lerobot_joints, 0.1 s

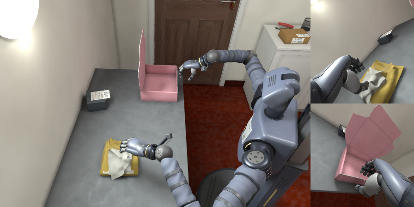R joints 91 70 -70 122 65 -78 52, 524 -287 965, 17 0 -98, 98 1 17, 39, tips 15 20 124, 21 74 125, 4 74 125, -13 75 122, -28 76 109. L joints 69 70 -61 116 45 -52 48, 604 296 928, 44 -6 -89, -89 11 -45, 39, tips 15 -20 124, 21 -74 125, 4 -74 125, -13 -74 122, -28 -77 109. Torso joints 533. Base. Camera 255 853 1879, 27 -66 -70, -92 -39 1
{"right_j1.pos": 91.0, "right_j2.pos": 70.4, "right_j3.pos": -70.0, "right_j4.pos": 122.4, "right_j5.pos": 65.1, "right_j6.pos": -77.7, "right_j7.pos": 51.6, "right_grip.pos": 41, "right_thumb_x.pos": 14.6, "right_thumb_y.pos": 19.6, "right_thumb_z.pos": 124.3, "right_index_x.pos": 21.2, "right_index_y.pos": 73.9, "right_index_z.pos": 125.1, "right_middle_x.pos": 3.7, "right_middle_y.pos": 74.0, "right_middle_z.pos": 125.4, "right_ring_x.pos": -12.6, "right_ring_y.pos": 74.8, "right_ring_z.pos": 121.5, "right_little_x.pos": -28.0, "right_little_y.pos": 76.3, "right_little_z.pos": 109.4, "left_j1.pos": 68.7, "left_j2.pos": 70.2, "left_j3.pos": -60.7, "left_j4.pos": 116.0, "left_j5.pos": 44.8, "left_j6.pos": -51.8, "left_j7.pos": 48.1, "left_grip.pos": 41, "left_thumb_x.pos": 14.8, "left_thumb_y.pos": -19.8, "left_thumb_z.pos": 123.8, "left_index_x.pos": 21.0, "left_index_y.pos": -74.3, "left_index_z.pos": 125.1, "left_middle_x.pos": 3.9, "left_middle_y.pos": -73.7, "left_middle_z.pos": 125.2, "left_ring_x.pos": -12.6, "left_ring_y.pos": -74.2, "left_ring_z.pos": 121.9, "left_little_x.pos": -27.9, "left_little_y.pos": -76.8, "left_little_z.pos": 109.1, "t1.pos": 533.3, "forward.pos": 0.0, "left.pos": 0.0, "turn_left.pos": 0.0}

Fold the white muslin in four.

{"right_j1.pos": 91.0, "right_j2.pos": 70.5, "right_j3.pos": -70.0, "right_j4.pos": 122.4, "right_j5.pos": 65.1, "right_j6.pos": -77.6, "right_j7.pos": 51.6, "right_grip.pos": 41, "right_thumb_x.pos": 14.7, "right_thumb_y.pos": 19.6, "right_thumb_z.pos": 124.4, "right_index_x.pos": 21.1, "right_index_y.pos": 73.0, "right_index_z.pos": 125.1, "right_middle_x.pos": 3.7, "right_middle_y.pos": 73.2, "right_middle_z.pos": 125.3, "right_ring_x.pos": -12.6, "right_ring_y.pos": 74.7, "right_ring_z.pos": 121.5, "right_little_x.pos": -28.0, "right_little_y.pos": 76.5, "right_little_z.pos": 109.4, "left_j1.pos": 69.2, "left_j2.pos": 64.4, "left_j3.pos": -60.5, "left_j4.pos": 118.3, "left_j5.pos": 35.2, "left_j6.pos": -64.9, "left_j7.pos": 58.7, "left_grip.pos": 41, "left_thumb_x.pos": 14.9, "left_thumb_y.pos": -19.6, "left_thumb_z.pos": 123.8, "left_index_x.pos": 21.0, "left_index_y.pos": -74.4, "left_index_z.pos": 125.1, "left_middle_x.pos": 3.9, "left_middle_y.pos": -73.8, "left_middle_z.pos": 125.1, "left_ring_x.pos": -12.6, "left_ring_y.pos": -74.3, "left_ring_z.pos": 121.9, "left_little_x.pos": -27.8, "left_little_y.pos": -76.2, "left_little_z.pos": 109.1, "t1.pos": 533.3, "forward.pos": 0.0, "left.pos": 0.0, "turn_left.pos": 0.0}
